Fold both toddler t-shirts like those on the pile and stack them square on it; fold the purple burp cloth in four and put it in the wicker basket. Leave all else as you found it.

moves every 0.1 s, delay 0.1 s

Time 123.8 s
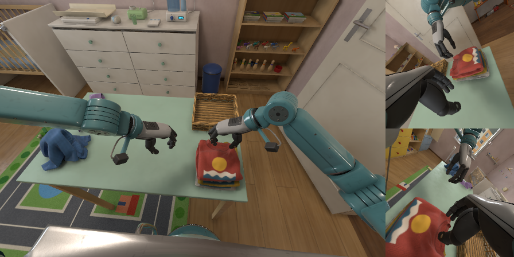C552 R532613319500600500406500533042t515519624i521575625m504575626e603589266 L479610313500600500413500452035t515478624i521429626m504428625e391536289

R493497496500506500500 L485496491500513500500e488498485
R494497497500505500500 L487496493500511501500e489500487
R495498497500503500500 L490497495500509501500e493500491
R497499498500502500500 L494498496500506500500e496499494
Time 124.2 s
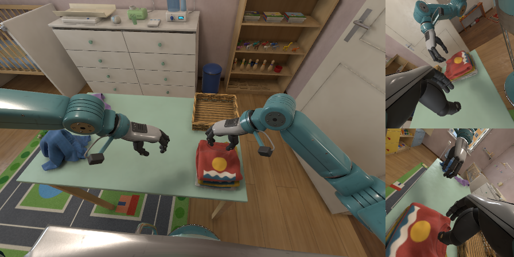C552 R529612317500600500409500541042t515519624i521575625m504575626e602590266 L472608309500600500405500469035t515478624i521429626m504428625e385534282

L497499498500503500500e497496497
Le500498500
hold
hold
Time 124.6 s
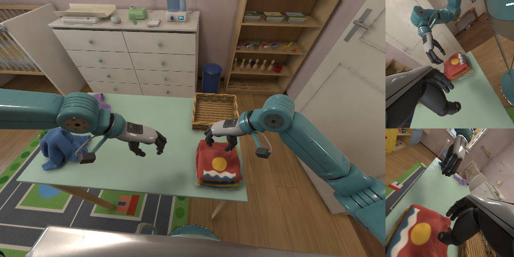C552 R528612316500600500410500543042t515519624i521575625m504575626e602590266 L470608308500600500403500474035t515478624i521429626m504428625e384533281

hold
hold
L499501500
hold
hold
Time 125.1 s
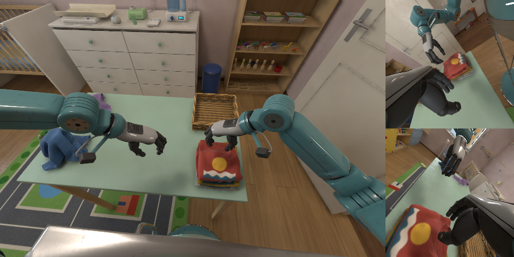C552 R528612316500600500410500543042t515519624i521575625m504575626e602590266 L470608308500600500403500474035t515478624i521429626m504428625e384534281

hold
B500502500
B500508500
R499500500 B499515500
B499523500
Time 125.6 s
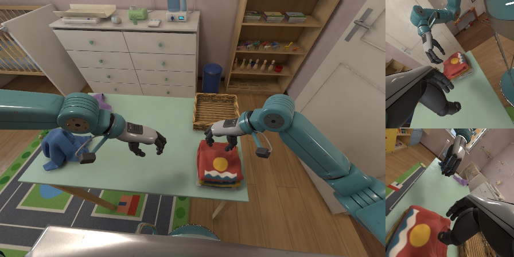C552 R528612317499600500410499543042t515519624i521575625m504575626e602590266 L470608308499600500403500474035t515478624i521429626m504428625e384534280

B499531500
B498538500
B498544501
B497550501
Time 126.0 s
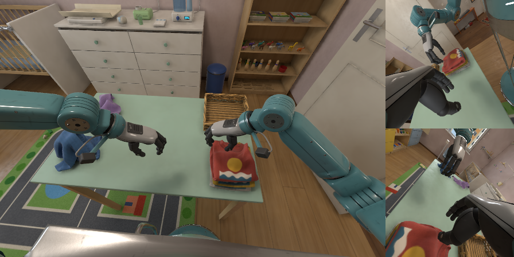C552 R528612316500600500410499543042t515519624i521575625m504575626e604590266 L470608308500600500403500474035t515478624i521429626m504428625e386534280

B497555500
B497560500
B497563501
B497566501
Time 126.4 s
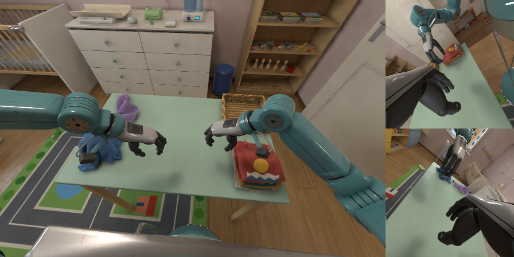C552 R528612316500600500410499543042t515519624i521575625m504575626e605590266 L470608308500600500403500474035t515478624i521429626m504428625e387534280

B497568501
B497569500
B496568500
B496567501
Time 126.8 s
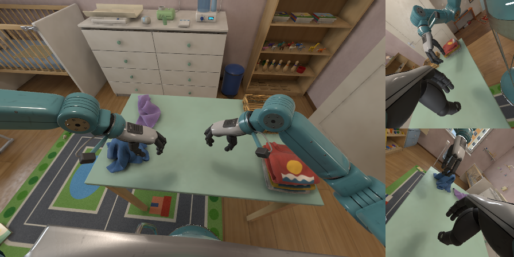C552 R528612316500600500410500543042t515519624i521575625m504575626e606590266 L470608308500600500403500474035t515478624i521429626m504428625e388534280

B497566501
B497564500
B497560500
B497555501
